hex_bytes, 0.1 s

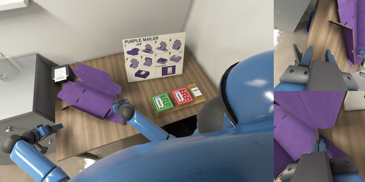R -124 776 368, -35 71 61, 90 9 42, 6. L -468 780 199, 27 82 50, 80 -48 36, 46. Base. Camera 1599, 0 86 50, 100 0 0

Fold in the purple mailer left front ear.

80381680086F80585AFFA80B77A7BC7DF7AC7F982D800800800
